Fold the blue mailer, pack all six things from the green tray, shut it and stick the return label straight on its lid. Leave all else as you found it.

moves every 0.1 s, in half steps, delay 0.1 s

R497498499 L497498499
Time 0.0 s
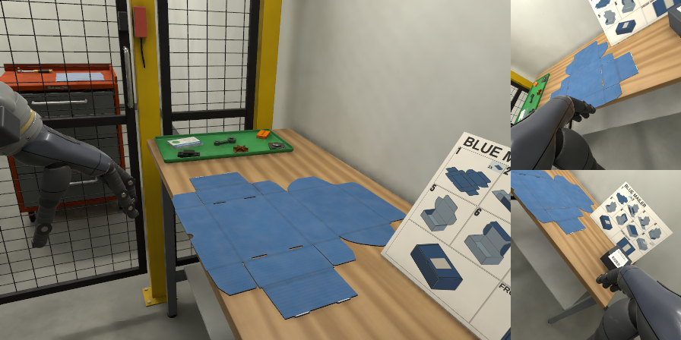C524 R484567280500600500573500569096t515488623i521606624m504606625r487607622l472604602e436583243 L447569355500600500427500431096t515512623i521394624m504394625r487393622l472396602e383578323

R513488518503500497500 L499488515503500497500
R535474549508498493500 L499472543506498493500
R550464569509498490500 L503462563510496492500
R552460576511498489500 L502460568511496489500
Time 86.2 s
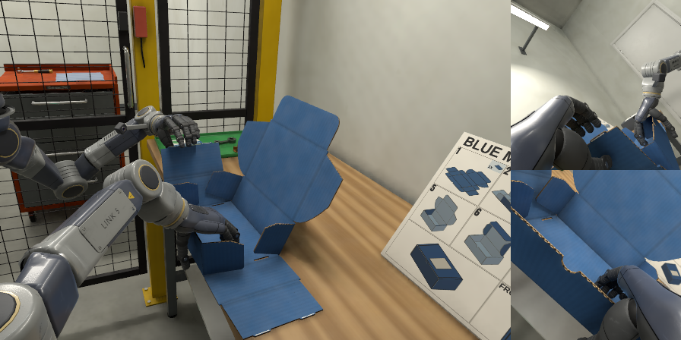C524 R480616403510599506580488559076t515502624i521593625m504592625r488592622l473593608e448571306 L458584463549551429471586542042t515482624i521425626m504425626r487425622l473422609e367626497

L549480449497518499500t499497500
L547488444499512498500
Rt501500500 L540506447502508499500t499498500
L529532453505504502500t499499500
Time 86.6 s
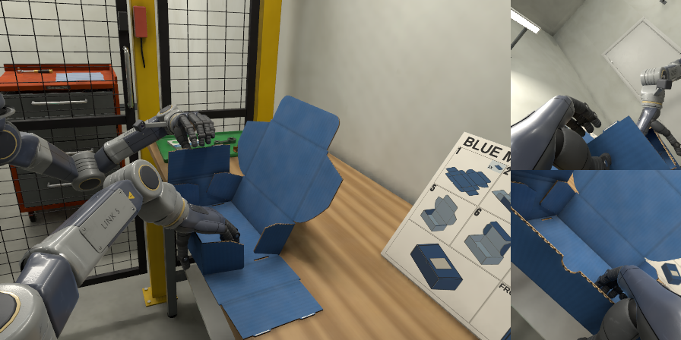C524 R480616403510599507580488559076t515502624i521593625m504592625r488592622l473593608e448571306 L468580452540550423478586545040t515480624i521425626m504425626r487424622l473422609e381619498

L523540464511500507500
L517532470524498512500t500502501e508474514
Rm501499502 L512520481524498512500t499506501e506466521
L505512492513500506500t499508501
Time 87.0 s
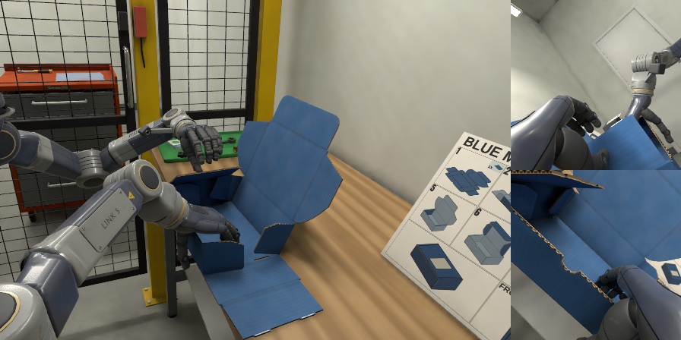C524 R480616403510599506580488559076t516502624i521593625m504592625r488592622l473593608e448571306 L472586445536561430473579555034t515475623i521425626m504425626r487424622l473422609e385616498

Rt499500500 Lt499510501
Lt499511501
Lt499512502
Lt499513502
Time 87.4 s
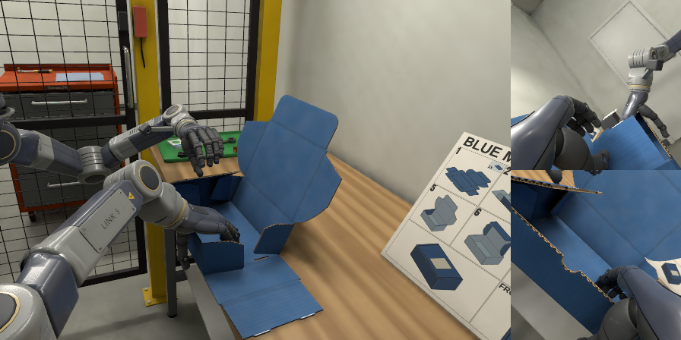C524 R480616403510599506580488559076t515501624i521593625m504593625r488592622l473593608e448571306 L473587444535564431472577557035t515476623i521425626m504425626r487425622l473422609e385614499

Lt499514501
hold
Rm501498503 Lt500514501
Lt500513501
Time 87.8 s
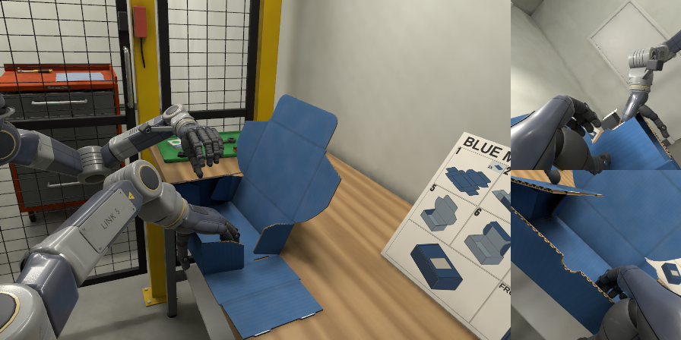C524 R480616403510599506580488559076t515501624i521593625m504593625r488592622l473593608e448571306 L473586444535564431472577557039t515479624i521425626m504425626r487425622l473422609e385614499

Lt500508501i500502500m500502500r500502500l500501500
L502508499505500502500t500498500i500505500m500505500r500506500l500505500
L503508497511500507500t500495500i500507500m500507500r500507500l500506500
L505506496514500508500t500491500r500506500l500510500
